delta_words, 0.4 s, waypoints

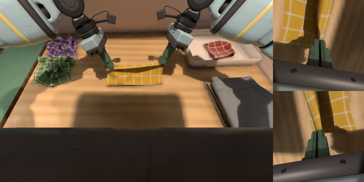R 110 317 312, -34 90 -26, -6 26 96, 2. L -108 323 296, 35 90 -24, 4 -27 -96, 2. Base. Head 0 62. Camera 1218, 0 88 47, 100 0 0

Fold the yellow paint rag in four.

R left 1 down 28 away 36 tipnear 5 ccw 1 L left 2 down 28 away 33 tipnear 5 ccw 1 close 2 B500500500
